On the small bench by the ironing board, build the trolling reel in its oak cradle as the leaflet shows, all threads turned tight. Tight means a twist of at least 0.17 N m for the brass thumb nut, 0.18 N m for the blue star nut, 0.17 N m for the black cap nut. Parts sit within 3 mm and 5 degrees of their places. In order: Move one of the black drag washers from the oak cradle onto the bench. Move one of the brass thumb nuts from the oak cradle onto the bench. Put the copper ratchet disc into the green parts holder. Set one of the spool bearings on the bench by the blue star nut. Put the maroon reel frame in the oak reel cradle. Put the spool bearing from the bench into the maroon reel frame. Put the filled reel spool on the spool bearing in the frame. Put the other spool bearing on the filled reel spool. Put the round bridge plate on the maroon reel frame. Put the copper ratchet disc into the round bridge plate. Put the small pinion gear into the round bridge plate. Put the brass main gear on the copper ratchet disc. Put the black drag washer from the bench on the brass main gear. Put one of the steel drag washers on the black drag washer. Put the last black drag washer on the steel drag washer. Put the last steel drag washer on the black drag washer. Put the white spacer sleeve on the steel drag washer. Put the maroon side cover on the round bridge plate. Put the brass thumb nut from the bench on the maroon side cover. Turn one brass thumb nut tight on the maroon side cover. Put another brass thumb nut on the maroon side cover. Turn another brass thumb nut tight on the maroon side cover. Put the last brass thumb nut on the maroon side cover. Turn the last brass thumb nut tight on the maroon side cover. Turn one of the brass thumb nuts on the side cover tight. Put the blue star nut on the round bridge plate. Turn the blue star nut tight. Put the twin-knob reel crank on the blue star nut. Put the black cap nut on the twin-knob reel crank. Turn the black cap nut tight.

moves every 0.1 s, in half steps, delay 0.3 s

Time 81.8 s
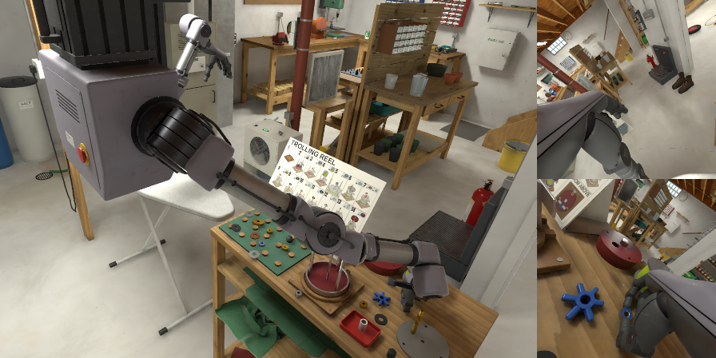C531 R618701424500600500537500593007t516530608i522560610m505544569r489540561l473538556e540618399 L457595610500600500427500431096t515512623i526395624m505394625r484394622l460398603e412610552

R500458498
R500428498m500500497l500501498
R494408501m500501498r500501499
R475402506
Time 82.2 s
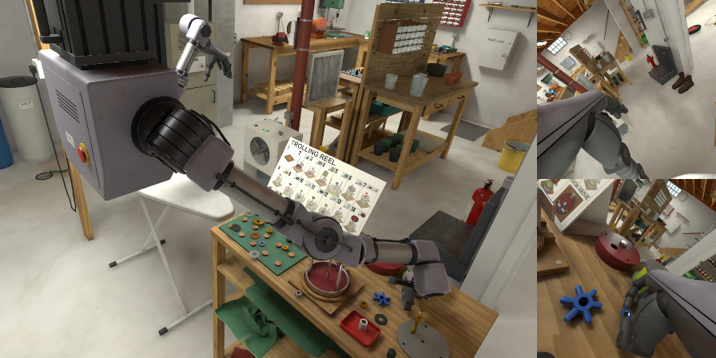C531 R619698424500600500537500593007t516530608i522560610m505544566r488541558l473538553e538620397 L457595610500600500427500431096t515512623i526395624m505394625r484394622l460398603e412610552

R449414513502502500500
R420430518500504502500
R406446522500504502500
R399454525502504502500
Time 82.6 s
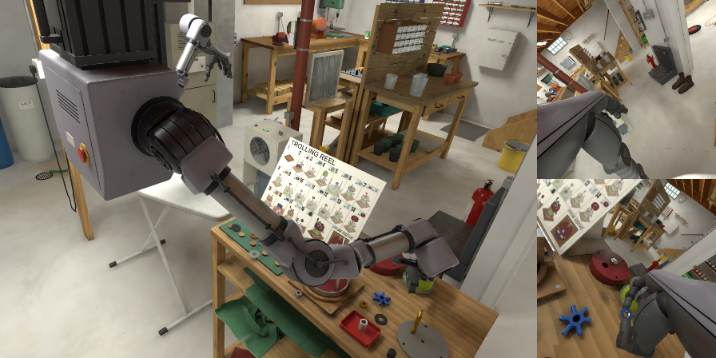C531 R615680424501600499538500593007t515530608i522560610m505545563r488542556l472539552e532625382 L457595610500600500427500431096t515512623i526395624m505394625r484394622l460398603e412609552

R397456526502504502500
R399456525502504502500
R397454526502504502500
R401456525500504502500
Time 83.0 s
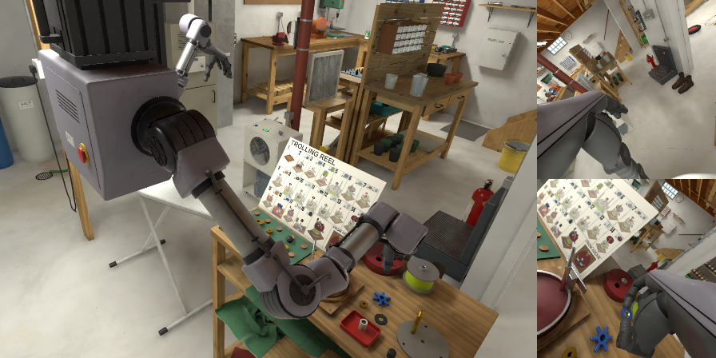C531 R596668429501600499541500591007t515530608i522560610m505545563r488542556l472539552e522626361 L457595610500600500427500431096t515512623i526395624m505394625r484394622l460398603e412609552

R403462525500504502500
R411486523
R426516517500502502500
R455540512500502502500
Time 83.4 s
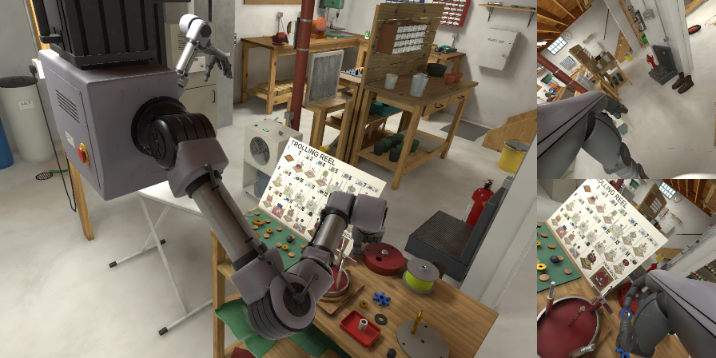C531 R574659434501600499543500590007t515530608i522560610m505545563r488542556l472539552e517619347 L457595610500600500427500431096t515512623i526395624m505394625r484394622l460398603e412609552

R485548505
R500532500
hold
R502500500500500500500
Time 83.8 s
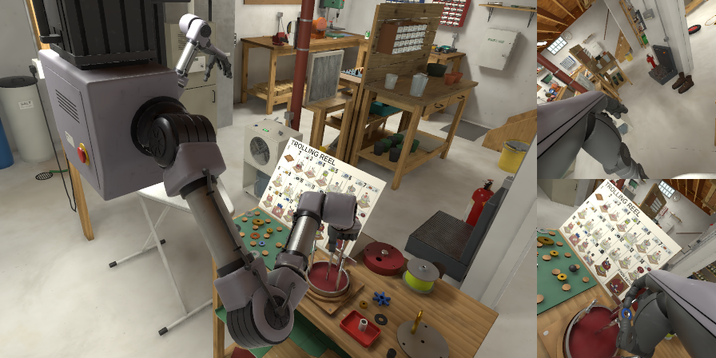C531 R561663438500600500545500589007t515530608i522560610m505545563r488542556l472539552e509626347 L457595610500600500427500431096t515512623i526395624m505394625r484394622l460398603e412610552

R500500500
hold
hold
hold
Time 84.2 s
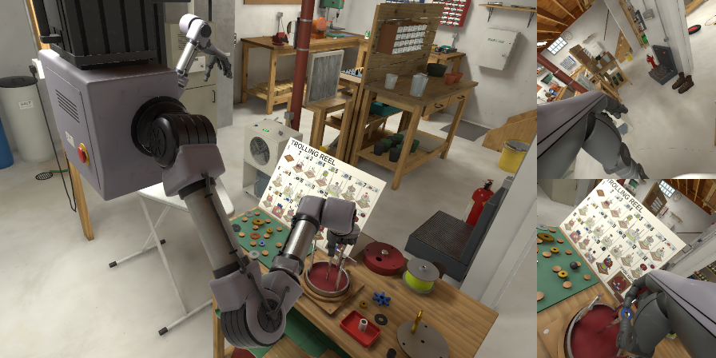C531 R562666438500600500545500589007t515530608i522560610m505545563r488542556l472539552e506630349 L457595610500600500427500431096t515512623i526395624m505394625r484394622l460398603e412610552

R502504500496500501500
R502510498494500501500
R502514500
R500514500
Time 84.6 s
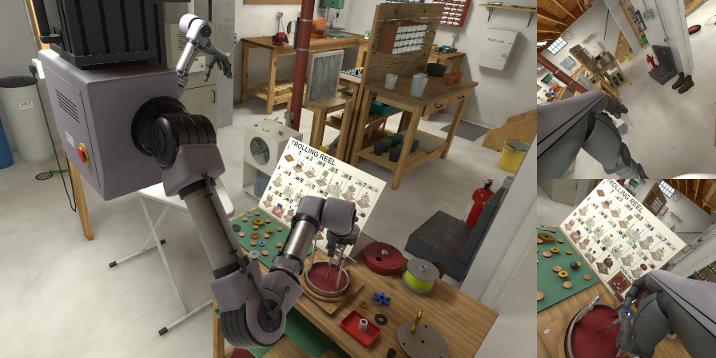C531 R562666437500600499545501589007t515530608i522560610m505545563r488542556l472539552e506630349 L457595610500600500427500431096t515512623i526395624m505394625r484394622l460398603e412610552

R500508500
hold
hold
hold
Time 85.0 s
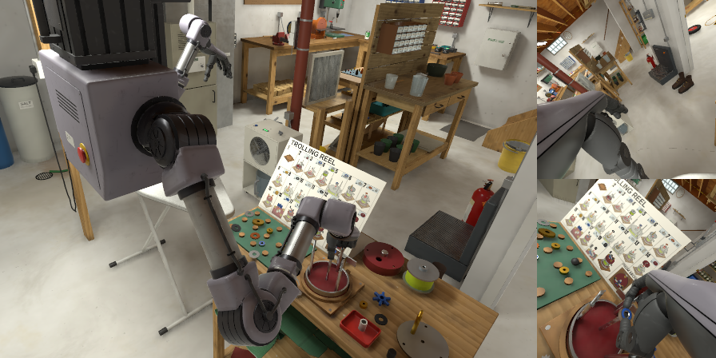C531 R562669437499600497545503589007t515530608i522560610m505545563r488542556l472539552e504633352 L457595610500600500427500431096t515512623i526395624m505394625r484394622l460398603e412610552

hold
R500514500
R500530500
R500544500
R500550500
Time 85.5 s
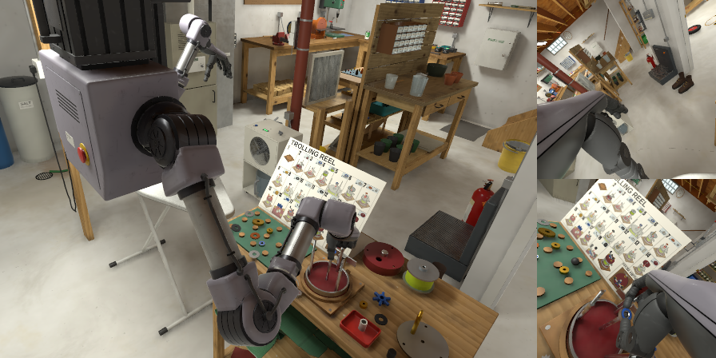C531 R562669437500600497545503589007t515530608i522560610m505545563r488542556l472539552e504633352 L457595610500600500427500431096t515512623i526395624m505394625r484394622l460398603e412610552

R500552500
R500548502
R500536502
R500522500t500505499i500495498r500501499l500501499
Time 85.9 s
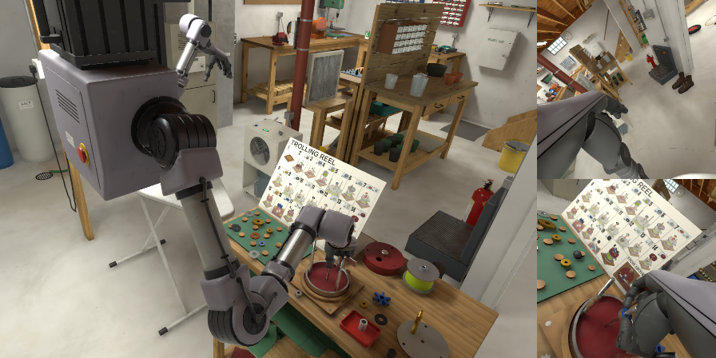C531 R562678437500600497545503589007t515530608i522560610m505545563r488542556l472539552e499638355 L457595610500600500427500431096t515512623i526395624m505394625r484394622l460398603e412610552

R500510500t500502499i500498499r500501500l500501500
Rt500499500i500501500r500499500l500499500
Rr500499501l500499501
Ri500502500
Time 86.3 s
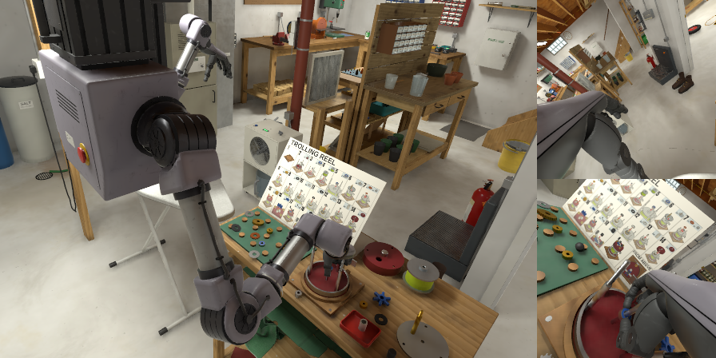C531 R562685437500600497545503589007t515530608i522560610m505545563r488543556l472540551e495642359 L457595610500600500427500431096t515512623i526395624m505394625r484394622l460398603e412610552

Rt500498500
Rt500496500i500504500m500500501
Rt500498500
hold
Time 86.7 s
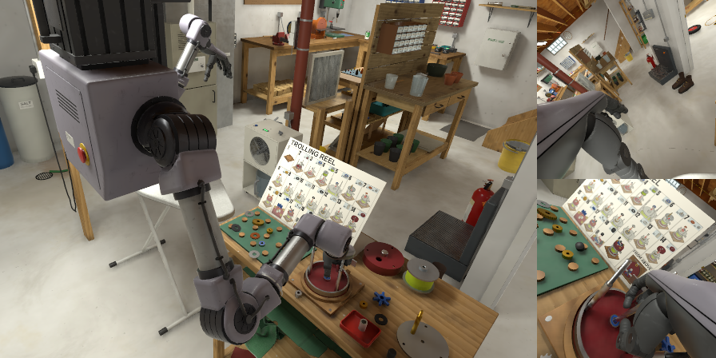C531 R562685437500600497545503589009t515529608i522561610m505545563r488542557l473539552e495642359 L457595610500600500427500431096t515512623i526395624m505394625r484394622l460398603e412610552

hold
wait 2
R500476500
R500450500
R502422500
